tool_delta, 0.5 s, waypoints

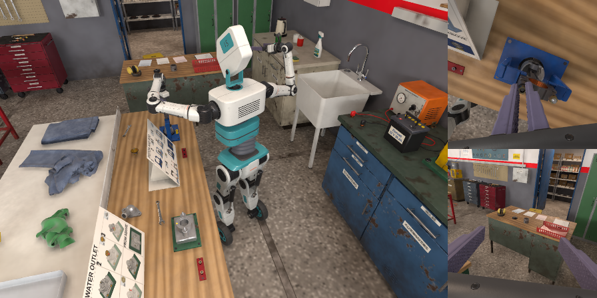R 245 671 2061, -66 19 72, 74 6 66, 128. L -452 1008 1721, 0 100 0, -67 0 74, 12. Base. Camera 1235, -1 62 78, 100 2 0

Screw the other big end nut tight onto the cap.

L500500507500500500488 B500500500
